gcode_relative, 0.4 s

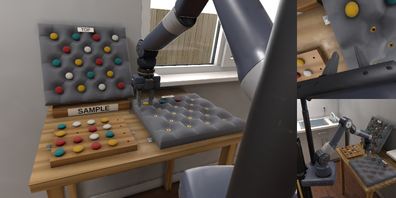R 518 269 57, 0 0 -100, 36 -93 0, 41. Base. Camera -195 273 359, 93 -2 -37, -1 -100 5

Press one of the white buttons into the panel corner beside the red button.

G91 G1 X-65.1 Y71.4 Z-1.8
